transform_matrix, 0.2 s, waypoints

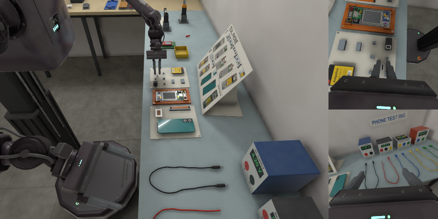R 322 -384 222, 88 -15 -46, -20 -98 -7, 110. L 421 322 33, 1 -50 -86, -100 -2 0, 15. Base. Camera 412 -585 681, 4 69 -73, 100 -5 0
right matrix: 0.435 -0.200 0.878 0.322 -0.155 -0.977 -0.146 -0.384 0.887 -0.073 -0.456 0.222; gripper: 0.110
left matrix: 0.017 -1.000 0.009 0.421 -0.864 -0.019 -0.503 0.322 0.503 0.001 -0.864 0.033; gripper: 0.015
base: 0.000 0.000 0.000

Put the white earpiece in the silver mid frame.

right matrix: 0.434 -0.200 0.879 0.322 -0.155 -0.977 -0.146 -0.384 0.888 -0.073 -0.455 0.222
left matrix: 0.018 -1.000 0.010 0.421 -0.864 -0.020 -0.502 0.322 0.502 0.001 -0.865 0.028
